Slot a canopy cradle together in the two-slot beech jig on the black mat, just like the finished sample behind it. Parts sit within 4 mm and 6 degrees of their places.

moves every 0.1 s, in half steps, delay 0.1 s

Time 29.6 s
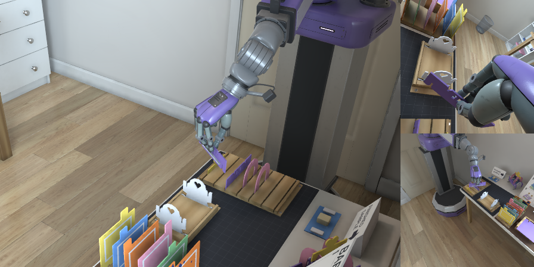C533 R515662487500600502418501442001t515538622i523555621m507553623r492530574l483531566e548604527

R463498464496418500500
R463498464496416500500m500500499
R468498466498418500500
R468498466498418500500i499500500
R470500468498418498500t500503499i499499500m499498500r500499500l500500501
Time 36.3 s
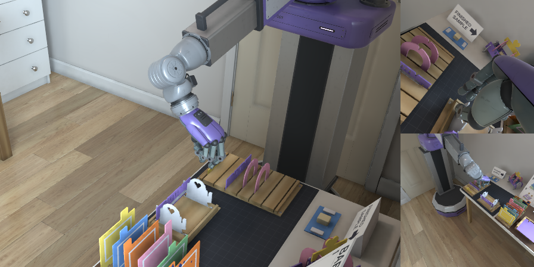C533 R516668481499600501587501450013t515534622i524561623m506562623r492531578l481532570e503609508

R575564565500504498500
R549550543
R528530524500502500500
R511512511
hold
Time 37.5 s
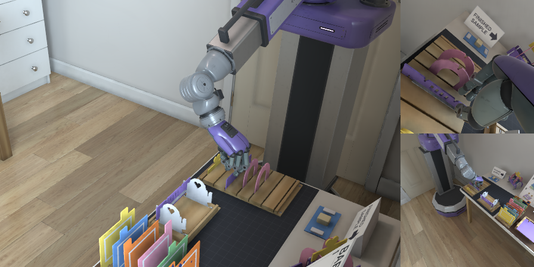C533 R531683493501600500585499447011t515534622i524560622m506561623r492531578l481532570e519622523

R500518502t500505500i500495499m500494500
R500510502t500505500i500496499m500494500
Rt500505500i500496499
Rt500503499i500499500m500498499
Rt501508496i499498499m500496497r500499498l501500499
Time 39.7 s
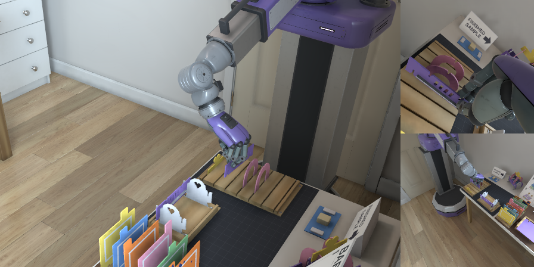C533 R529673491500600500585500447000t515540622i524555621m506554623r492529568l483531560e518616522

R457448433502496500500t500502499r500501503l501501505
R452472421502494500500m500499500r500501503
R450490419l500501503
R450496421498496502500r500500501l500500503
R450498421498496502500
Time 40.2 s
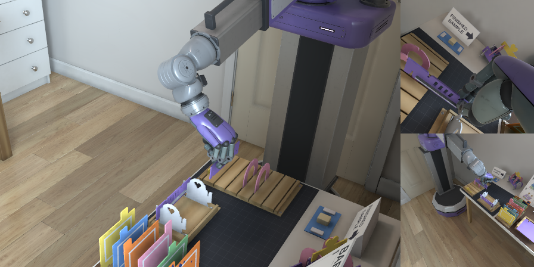C533 R518664473500600501587501450000t515539622i524555621m506554623r492531573l483531565e508607505

R452498421500496502500r500500501
R452498421500496502500
R455500429500496502500l500501501
R460504439
R471506454498498500500
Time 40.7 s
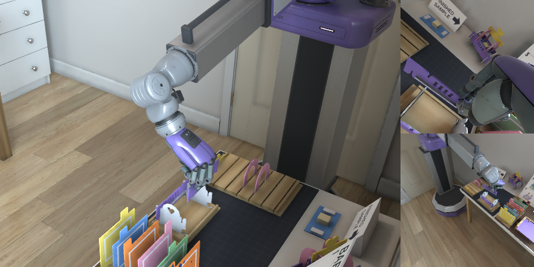C533 R506664453498600502589502454000t515539622i524555621m506554623r492531575l482531567e496608484

R484506475
R493504490l501500501
hold
hold
hold
R500502502500506494500
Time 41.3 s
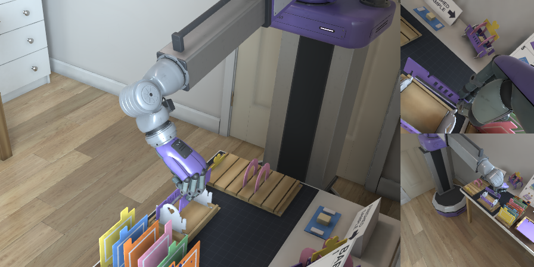C533 R503666448498600501589502454000t515539622i524555621m506554623r492531575l482532567e491609477

R498508502497510490500
R498512502497508492500
R498514504
R500520502
R500526502
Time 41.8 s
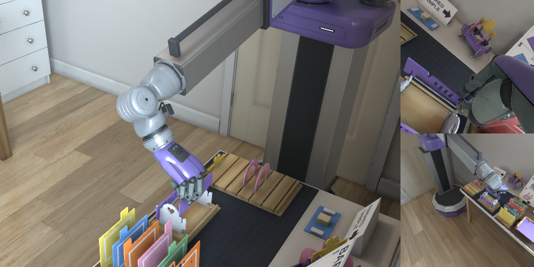C533 R502669448503600500587497450000t515539622i524555621m506554623r492531575l482532567e490613478

R500526502
R500522504
R500512502
R500502502
hold
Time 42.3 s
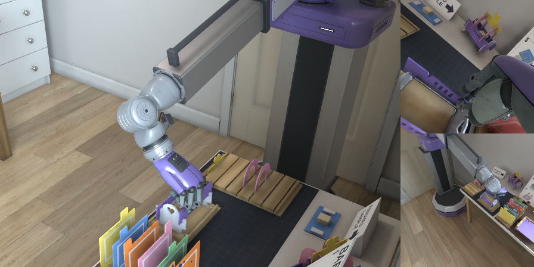C533 R503675448503600500587497450000t515539622i524555621m506554623r492531575l482532567e489618478

hold
R500502502500500498500
R500508502
R500512502
R500512502
R500512502
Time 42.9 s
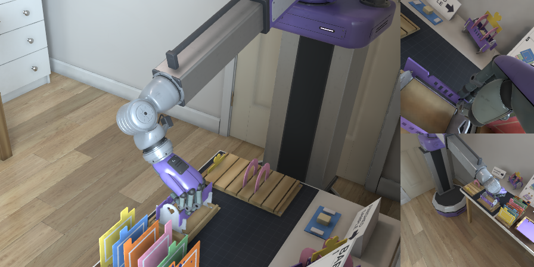C533 R503676448504600500587497450000t515539622i524555621m506554623r492531575l482532567e489620478

R500512502
R500510504
R500506504
hold
hold
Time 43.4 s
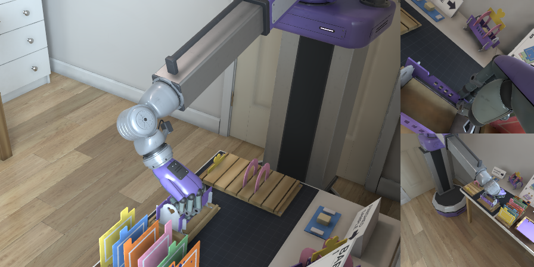C533 R503679448504600500587497450000t515539622i524555621m506554623r492531575l482532567e489623478

Rt500501500
R498498502i500499500m500499500
Rt500499500i500501500m500501500
hold
R500498502t500499500m500502500
Rt500499500i500502501
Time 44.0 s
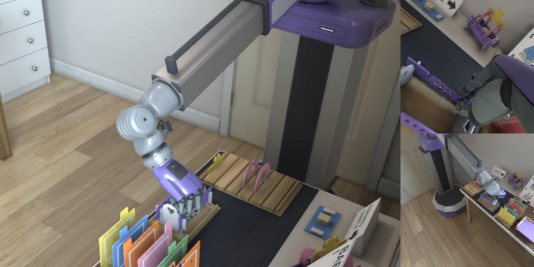C533 R502679448504600500587497450002t515538622i524556621m506555623r492531575l482532567e489623478

Rt500497500i500503501m500503500
Rt500494500i500506501m500507500r500500501l500500501
Rt500496500r500500502l500501502
Rm500504500
R500496502l500501502
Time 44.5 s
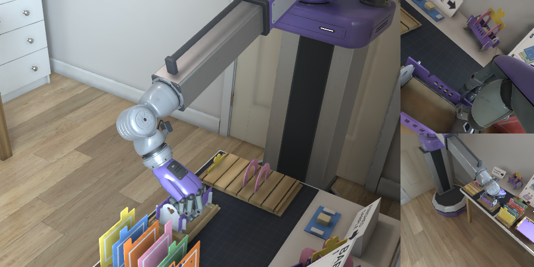C533 R502679448504600500587497450013t515533622i524561623m506562623r492531577l482532569e489623478

R500488502r499501501
R502478502500502500500
R518460505500510500500l500500501
R537442509500520500500t500499500
R569446515500538502500t500496500i500504500m500503499
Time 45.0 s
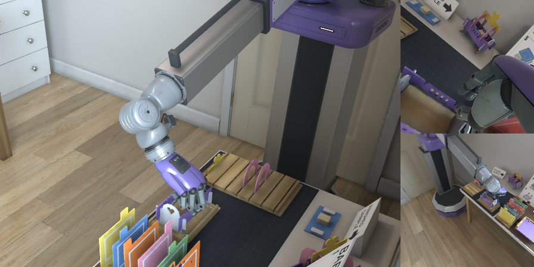C533 R505674448504600500584497446014t515533622i524562623m506563623r491532578l482532570e490619479

R598466519500554502500t500493500i500508500m500507499
R622486524498566502500t500490500i500510500m500510500
R628494525498572502500
R634498527500576502500m500504500
R632498525500574502500
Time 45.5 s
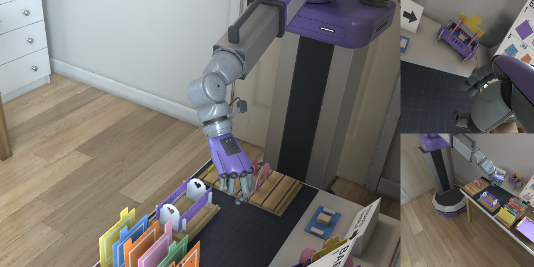C533 R532668453502600499546499411034t515523622i524572623m506572623r491532578l482532570e522611496

R630502525500572502500
R630504525500572502500
R622518524500568500500
R616534520498566500500
R610550518500562500500
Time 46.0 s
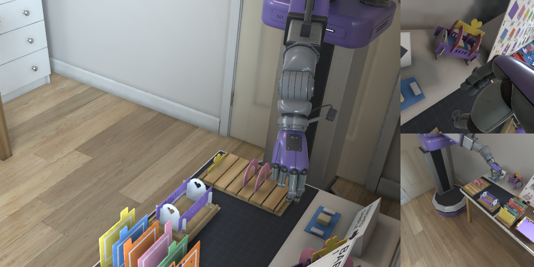C533 R564671459500600500485500401035t515522622i524572623m506573623r491532578l482532570e564611510

R599558517500556500500
R581558514500546500500
R549540509500530500500
R524522504500516500500
hold
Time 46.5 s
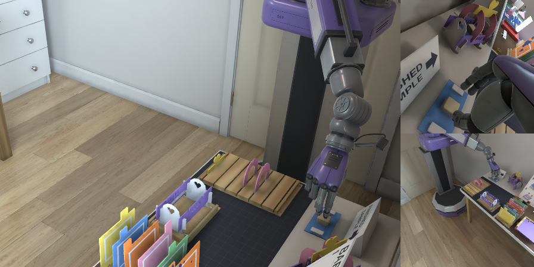C533 R584684462500600500449500414035t515522622i524572623m506573623r491532578l482532570e593622511

R500500502500502500500
hold
hold
R498514502
R498528502t500503500i500499500m500499500
R498536502t500506500i500496500m500495500
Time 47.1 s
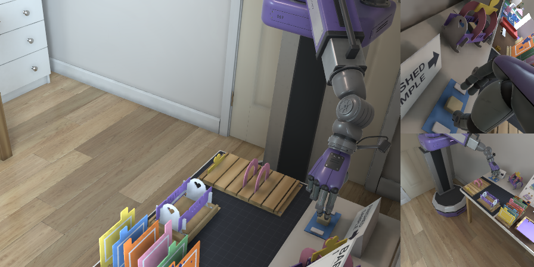C533 R584685462500600500447500415035t515522622i524572623m506573623r491532578l482532570e594624510

R498534502t500506500
R498524502t500505500i500496500m500495500
R498514502t500504500i500496500m500495500
Rt500504500i500496500m500495500
Rt500504500i500496500m500501500
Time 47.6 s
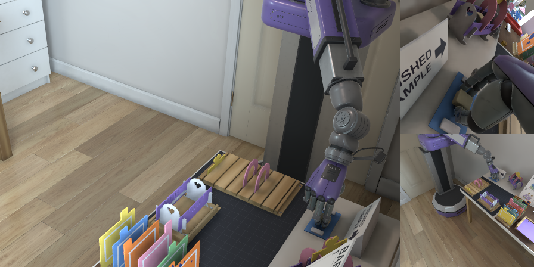C533 R584693462500600500447500415023t515529622i524567623m506567623r491532578l482532570e594630510

Rt500501500i500499500m500499500
Rt501506498i499497499m500496498r500499498l501500499
Rt501511496i499495498m500492497r500499496l501499496
Rt501514495i499493498m499492497l502499496
Rr500499496l502499496
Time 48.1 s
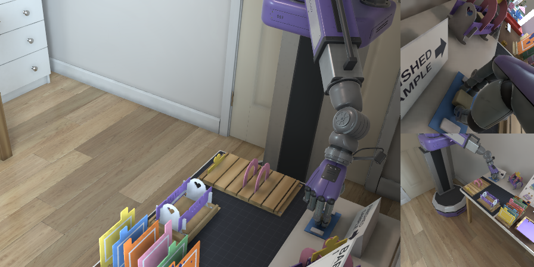C533 R584693462500600500447500415021t515530622i523566623m507566623r491531577l482532569e594630510

Rr500499496l502500496
Rr500499496l501500496
Rr500499496l501499496
Rr500499496l501499496
Rt501512496r500499496l500500496
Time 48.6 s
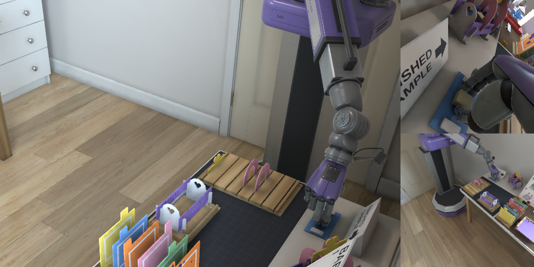C533 R584693462500600500447500415020t515531622i523566622m506566623r491530572l483531562e594630510

Rr500499496
R498494500t501510497i499495499m500494498r500500496
R498484500t501508498m500495499r500500496l500500499
R488464501t501507498i500496500r500500496
R470438500502500502500
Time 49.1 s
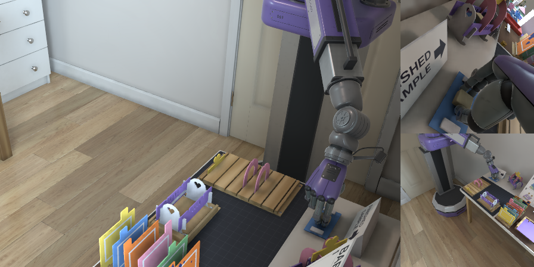C533 R584691462500600500447500415020t515531622i523566622m506566623r492529567l483531557e594629510

R440418500506500502500t500506498i500497500m500496499l501500501
R408408498508500503500r500501498l501500502
R385416496510498505500r500501499l501500503
R373432495511498507500r500501500
R369456495511500507500t500506498l500500503
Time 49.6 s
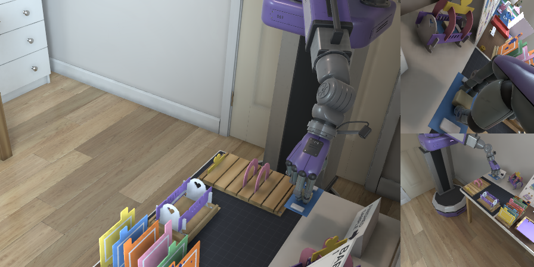C533 R567672462498600505448503415021t515530622i524566623m506565623r492529565l483531557e581612508

R367480495511500507500
R365494493511500509500
R365500495511500509500m500497499r500500499l501500502
R367500495511500507500
R367498495511498507500t500505499r499500500
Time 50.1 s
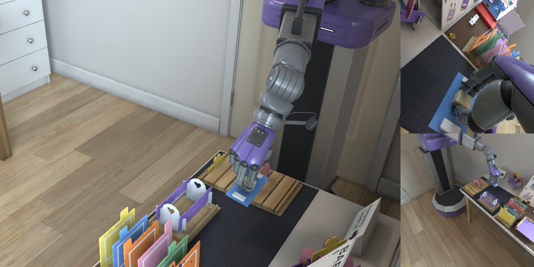C533 R533667461492599515448509415021t515530622i524566623m506565623r492529567l483531559e555607502

R377498496511498507500
R394500497511500507500
R420500498507500508500
R452498499
R478498502
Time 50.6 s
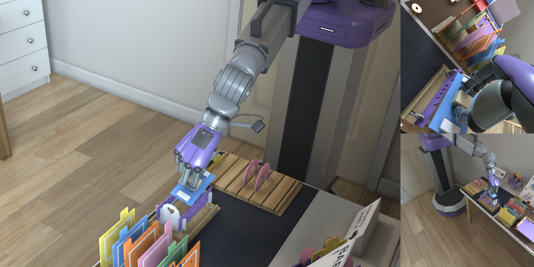C533 R504667460487596524448514416021t515530622i524565623m506565623r492529568l483530560e532607495

R492498503500500502500
hold
hold
R500504500
R500510500498502500500
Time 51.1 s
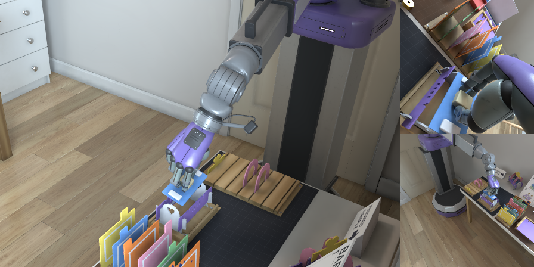C533 R501667460486596524448513416021t515530622i524565623m506565623r491529568l483530560e530608495

R500514500
R500512500
R498514500
R498514498
R500516498
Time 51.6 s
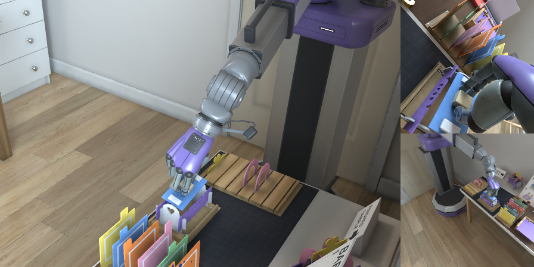C533 R501670459486596523447513416021t515530622i524565623m506565623r491529568l483530560e530611494

R502516498498500502500
R504516502492500505500
R504514506486500507500
R503514508484500505500
R501514508482500501500
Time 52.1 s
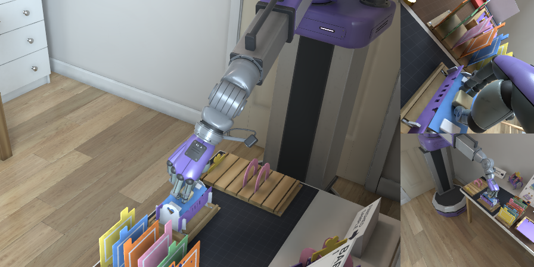C533 R502675459483597519447507416021t515530622i524565623m506565623r491529568l483530560e532615496

R497512508481502491500
R495514508481502483500
R492512507483500479500
R492510507485500479500
R494508504491500485500
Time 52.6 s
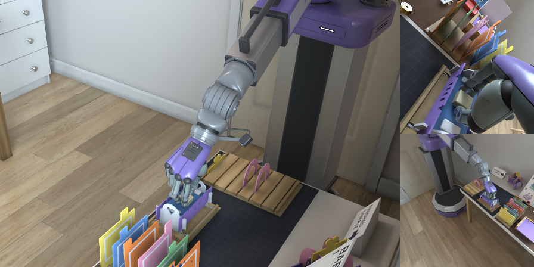C533 R501679459492600504446499416021t514529622i524565623m506565623r491529568l483530560e528620504

R496508504495500490500
hold
hold
hold
hold
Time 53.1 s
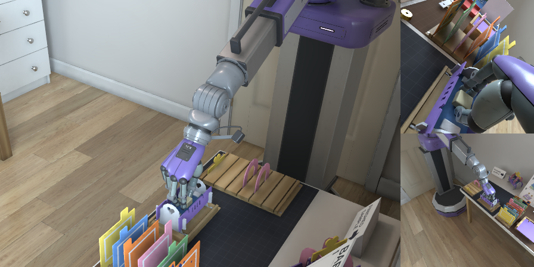C533 R501681460499600499446499416021t514529622i524565623m506565623r491529568l483530560e525621506

hold
R500500502
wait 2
Rt501503499i500499499m500498499l500500501
Rt500499500i500499500m500499500r500500501l500500501
Ri500501500m500501500r501500500l501500500
Rt500499500r500500499l501500500
Rt500499500i500502500m500502500r500500499
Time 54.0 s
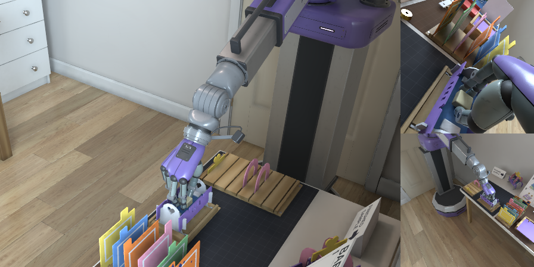C533 R501681460499600500446499416023t515529622i524566623m506566623r492529568l483530560e525621506

Rt500498500i500502500m500502500
R498498502t500494500i500505500m500505500r499500500l500500501
Rt500491500i500506500m500506500r500500503l500501505
Rt500492500i500504500
Rt501494500r500501503
Rt501499501r500501503l500500505
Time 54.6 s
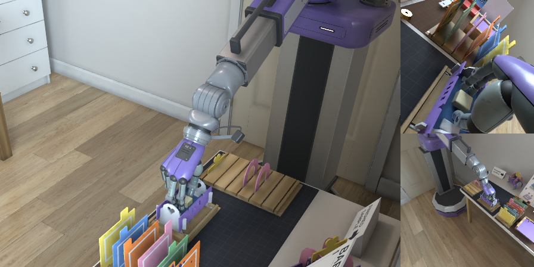C533 R501681460499600500446499416036t514521622i524572623m506573623r492529571l482531563e525621506

R500492502t500502501r500501503l500500505
R500484502t500503500r500501503
R502464504500498500500r499501503
R506438506500494500500l500501502
R519430515500482500500t500504500i500495500m500496500r500500502l500502503
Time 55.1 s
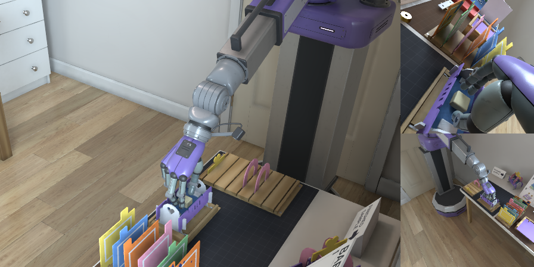C533 R501678460499600500447499415036t515522622i524573623m506573623r492531576l482531568e525619506

R538444527500466500500t500507500i500494500m500494500r500500501
R557468540500448500500t500510500i500493500m500494500
R572486549500432498500t500504500i500493500m500494500
R582496556500422498500t500504500m500494500
R586498558500420498500t500501499m500498499l501500500
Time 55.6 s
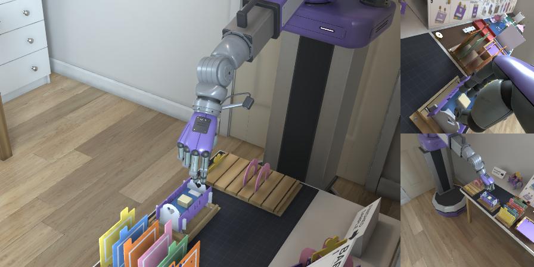C533 R512666467499600500479500402021t515530622i524565623m506567623r491532578l481532571e527609516

R586500558500420498500t500506498i500497499m500497498r500499496l501499497
R586500558500418498500t500502500i500501500m500499500r500500499l501500500
R586500560502418498500t500502500i500499500m500498500
R586502558502420496500t500502500i500498500m500498500r500499497l501500498
R580512555502426496500t500503499m500497499r500499496l501499496
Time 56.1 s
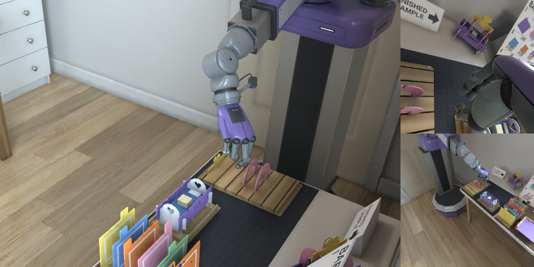C533 R534666482498600499547500412013t515534621i524562623m506562623r491531577l482532570e531608525

R570526549502434498500t500499501i500501501m500501501r500500501l500500502
R553530536502448498500m500502501l500501502
R532526522502468498500
R515518511502486498500t500499500l500501502
R504508506
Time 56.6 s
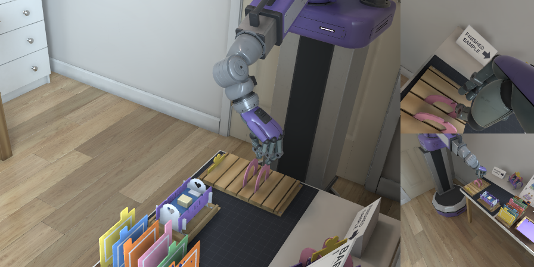C533 R549671492500600499584500445014t515533622i524562623m506562623r491531578l482532569e536612524

R500502502502498500500
hold
hold
R500512502
R500526502t500502500i500498500m500498500
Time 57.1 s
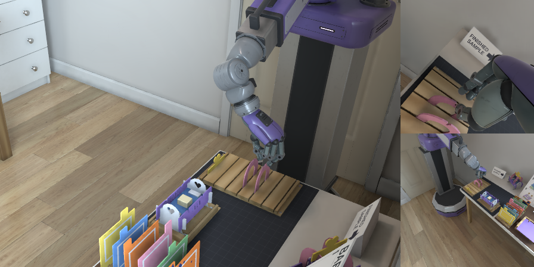C533 R550673492500600500585500447014t515533622i524562623m506563623r491531578l481532571e536613524

R498532502t500505500i500495499m500495500
R498530500i500495499m500495500
R500522502t500504500i500495499m500494500
R500512502t500504500i500495499m500494500
Rt500504500i500495499m500494500
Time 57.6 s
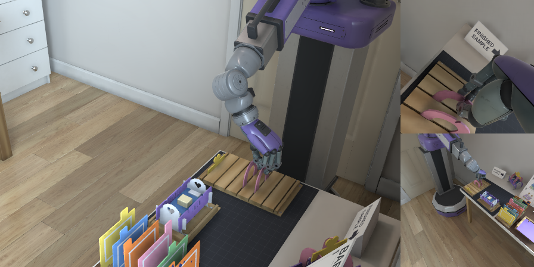C533 R550680492500600501585500447004t515538622i524557622m506557623r491531578l481532571e536619523

Rt500504500
Rt500504498i499499500m500498499r500500499l501500500
Rt501510495i499497499m499496497r500499496l501499497
Rt502514493i498495498m499494496l502499496
Rr500499496
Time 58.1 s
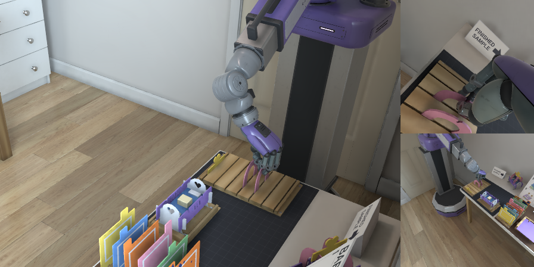C533 R550680492500600500585500447000t515539622i524554621m506554623r491531578l482532570e536619523

Rt501512495i499494498m500493496r500499496l502500496
Rr500499496l502499496
Rr500499496l501499496
Rm499493497r500499496l501499496
hold
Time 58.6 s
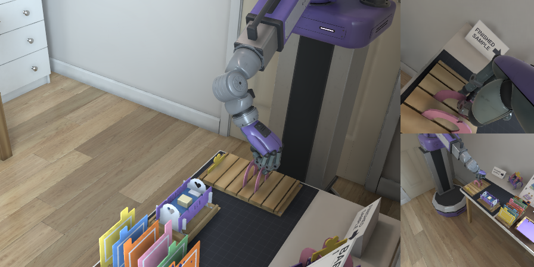C533 R550680492500600500585500447000t515540621i524553621m507553622r492530572l484530563e536620523

Rr500499496l501500497
Rr500499496l500500498
R500494500t501509497i499496499m499495498r500499496
R500484502t501506498i499497499m499496498r500500496l500501499
R496464500498502500500t500505498i499498499r500501498l500501500
R492438497498506500500t500504499m500497499l500501502
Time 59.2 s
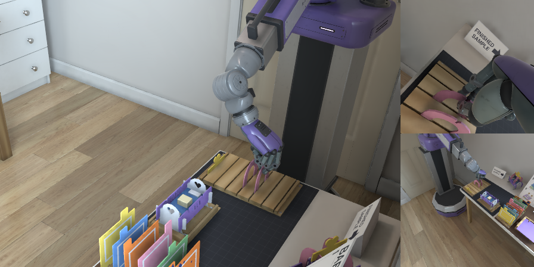C533 R550679492500600501585500447000t515540622i524553621m506553623r492528567l483530558e536618523

R479418487500516500500t500503499i500499500m500498500r500501501l500500504
R460412473502532500500m500499500r499501503l500500505
R437424456500550500500t500503499r499501504l500500505
R420448441500566500500r500501503l500501505
R409472434500574500500t500502499r500500503l501501504
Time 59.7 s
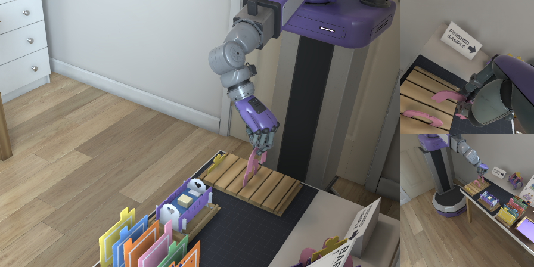C533 R542661487500600501572501430000t515539622i524553621m506554623r492530570l482531562e533603524

R405488432500578500500i499500500r500500502l501501503
R405496432500578500500l500500503
R407498432498578502500r500500501
R407498432498578502500
R407498432498578502500
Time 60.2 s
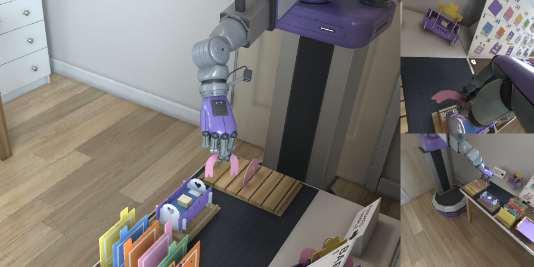C533 R519657470501600502514502401000t515538622i523554621m506554623r492530574l482531566e524601516

R411504436500574502500t500502500l501501501
R424514445500564502500
R441518458498548502500
R464518474498530502500l500500501
R483512489
